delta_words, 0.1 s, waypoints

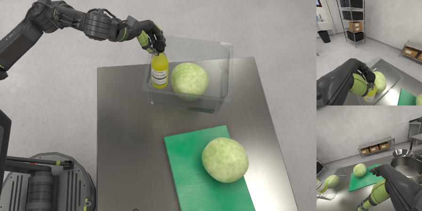R -105 749 110, 19 62 76, 97 3 -26, 96, tips 15 -12 123, 21 106 124, 4 106 125, -13 107 122, -28 104 102. L 7 760 593, 55 79 -26, -42 -1 -91, 21, tips 14 -33 124, 21 -69 126, 3 -69 125, -12 -62 122, -28 -66 110. Camera 1966, 1 89 46, 100 -1 0

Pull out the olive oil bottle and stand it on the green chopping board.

R right 0 tipaway 0 L right 10 up 65 near 24 tipaway 0 close 15t504475490i499519494m501508498r500500500l500500500
